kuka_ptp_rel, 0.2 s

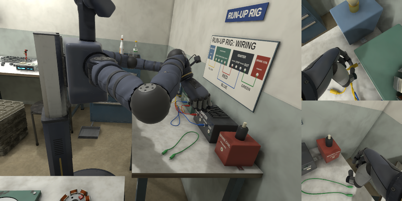R joints 93 87 -76 135 -117 112 -59, 401 -430 219, 25 5 -97, 18 -98 0, 11, tips 17 28 106, 17 66 107, 6 43 74, -10 40 66, -21 39 59. L joints 78 15 -78 54 60 -78 111, 718 98 44, 8 -50 -86, -42 -80 43, 1, tips 18 -34 107, 19 -56 108, 6 -46 62, -10 -43 56, -22 -41 51. Torso joints 676. Base. Camera -77 -876 494, 46 80 -38, 89 -45 11

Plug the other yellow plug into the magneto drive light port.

R: PTP_REL {A1 -0.03, A2 -0.14, A3 -0.04, A4 -0.11, A5 -0.04, A6 0.02, A7 0.02}
R: GRIP(11.4)
L: PTP_REL {A1 0.02, A2 -0.74, A3 0.05, A4 -1.44, A5 0.03, A6 0.37, A7 -0.62}
L: GRIP(0.0)
L: SET_thumb({thumb_x 1.0, thumb_y -8.5, thumb_z -6.4})
L: SET_index({index_x 1.2, index_y 7.0, index_z -6.4})
L: SET_middle({middle_x 0.0, middle_y 1.0, middle_z 1.1})
L: SET_ring({ring_x 0.1, ring_y 0.3, ring_z 1.2})
